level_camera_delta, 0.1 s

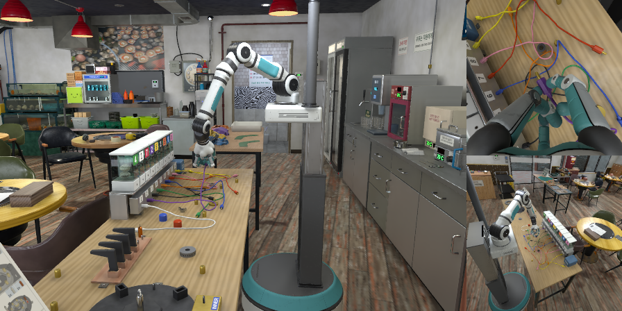R -144 428 1826, 4 85 52, -6 52 -85, 39, tips 0 28 100, 15 -1 146, 16 22 108, -16 22 108, -12 -1 145. Base. Camera 1418, 0 21 98, 100 1 0

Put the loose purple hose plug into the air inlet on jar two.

R485471489501482500499t500500500i484502491m499500501r500500500l516501490 B500500500
